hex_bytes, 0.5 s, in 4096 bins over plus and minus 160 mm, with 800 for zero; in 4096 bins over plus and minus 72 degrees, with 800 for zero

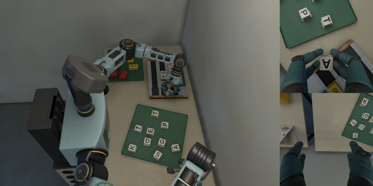R 183 860 245, 0 100 0, -8 0 100, 112, tips 19 -66 131, 19 66 131, -19 66 131, -19 -66 131. L 179 1081 820, -22 92 -31, -79 1 61, 16, tips 19 17 129, 19 -15 128, -19 -24 131, -19 24 131. Base. Camera 1162, 0 80 60, 100 0 0

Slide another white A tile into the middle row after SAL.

800800800800800800000800800800800800800800800800800800800701A588286777FABBDDBA800800800800800800800800800800800800800800800
